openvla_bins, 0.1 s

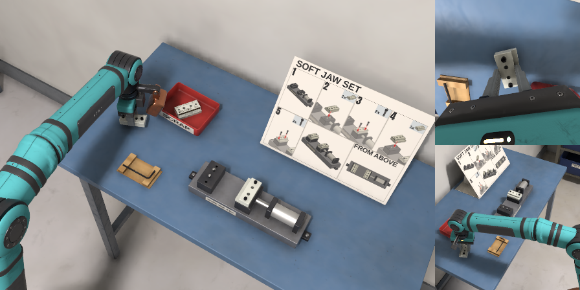R -268 -87 1490, -5 56 83, 12 -82 56, 31. Camera 1240, 5 -56 -83

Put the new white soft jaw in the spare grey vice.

135 125 114 127 140 145 0
